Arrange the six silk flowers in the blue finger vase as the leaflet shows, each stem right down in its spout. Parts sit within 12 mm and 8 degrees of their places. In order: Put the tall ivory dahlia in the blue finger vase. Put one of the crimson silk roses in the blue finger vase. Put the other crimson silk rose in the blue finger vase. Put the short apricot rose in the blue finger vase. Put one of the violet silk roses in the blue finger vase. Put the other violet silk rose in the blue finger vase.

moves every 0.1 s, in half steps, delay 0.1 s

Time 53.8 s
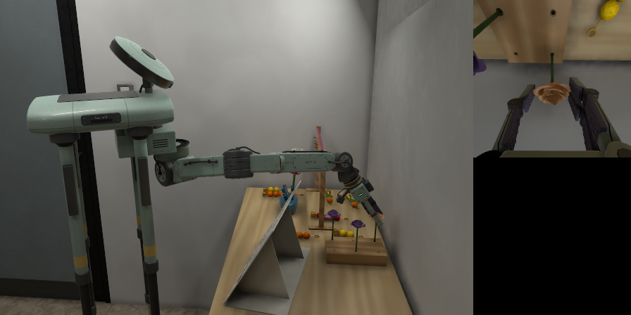C516 R623665612556583494512499599056e501607592

hold
R500484500
R500470500
R500458500
R500456500e498476508
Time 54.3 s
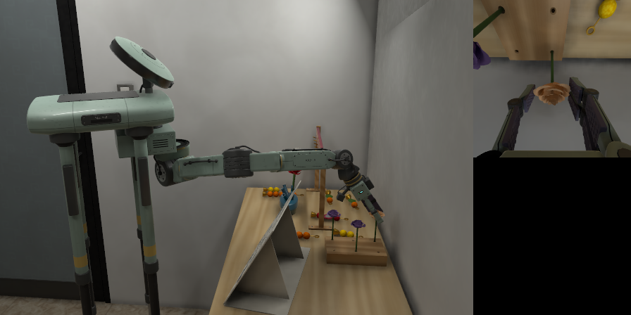C516 R622661612556583494512499599056e501605593

R500458500
R500470500
R500486500
hold
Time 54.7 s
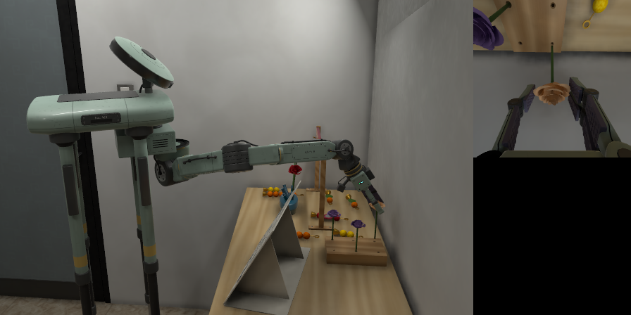C516 R623653612556583493512499599056e500602594

R500500500
hold
R500496500
R496480506498496500500
R486458514496488498500e486494490
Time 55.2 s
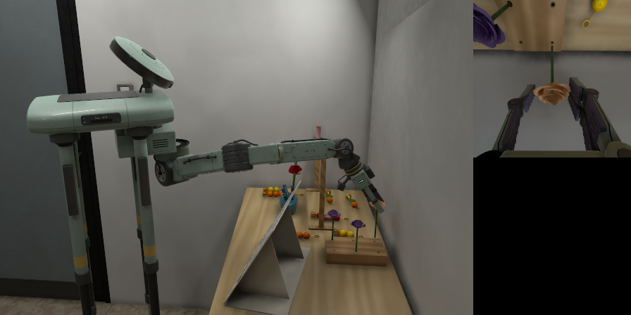C516 R622652612556583493512500599056e500602594

R464440526494478496500e468494472
R442436538494472496500e454502458
R426438546494468494500e444496456
R418446548492466494500e442502456
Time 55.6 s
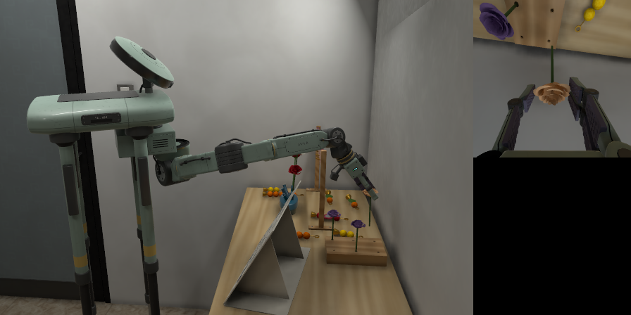C516 R615641617559581498498504600056e494601589

R410452545492464496500e438512454
R404460545492464496500
R404470545492464496500
R404478551494466496500
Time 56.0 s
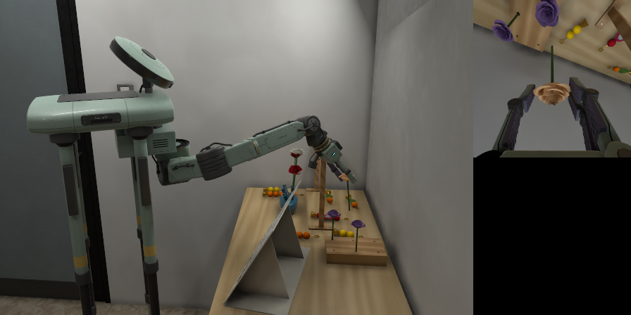C516 R593629628562578510470512595056e477601577

R402486557494466496500e444506474
R406494561492466496500e448504478
R408500567492466496500e458508482
R412504572494466496500e468512486
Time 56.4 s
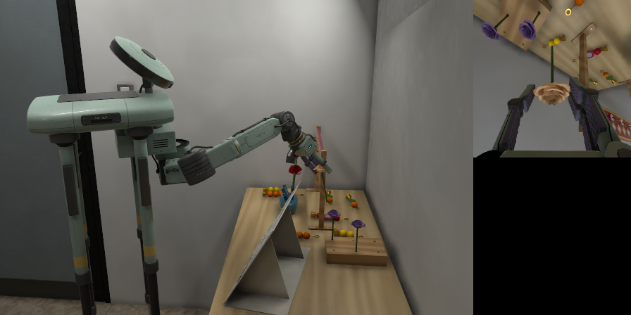C516 R572626640562576520449519584056e466603572

R416510578494466496500e480514490
R420512586494466496500e494510496
R428514590492468496500e508504500
R433514594492468496500e520498506
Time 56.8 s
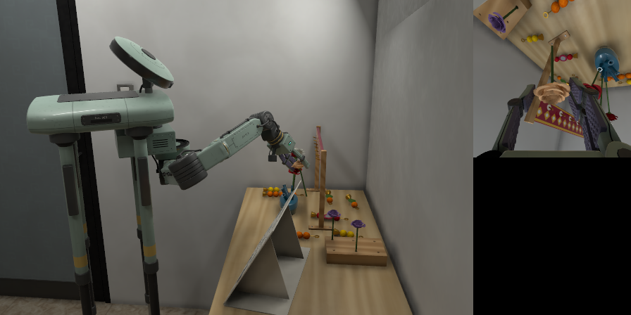C516 R555628657559575531431526568056e463604571

R439514598494468496500e532494512
R445516600494468498500e544490518
R451516604494468496500e554484526
R459516604494468496500e562480534
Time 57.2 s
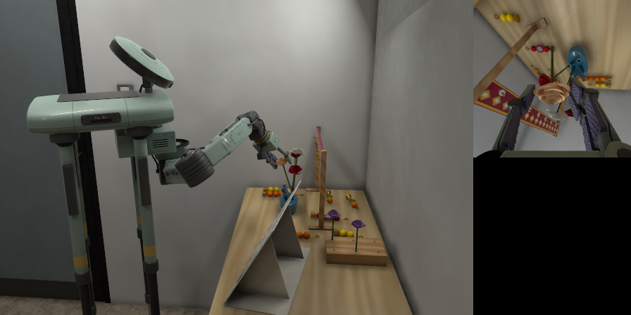C516 R542631678553575540418532548056e472601575

R465516606494468496500e572478544
R469518610494468494500e590496554
R479522604494470494500e600518559
R487528594494472494500e588514560
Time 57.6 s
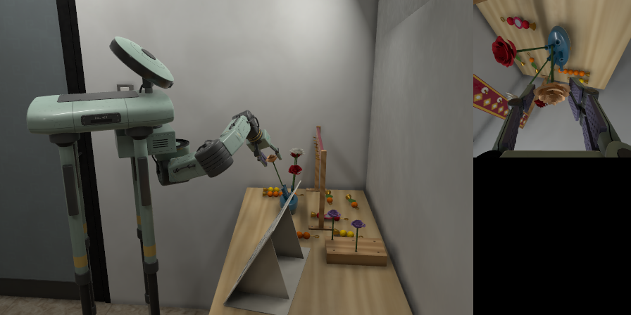C516 R535635702546575547411538526056e491600586

R498532564496478496500e554508542
R506530532498486498500e526510520
R508518510500492498500
hold
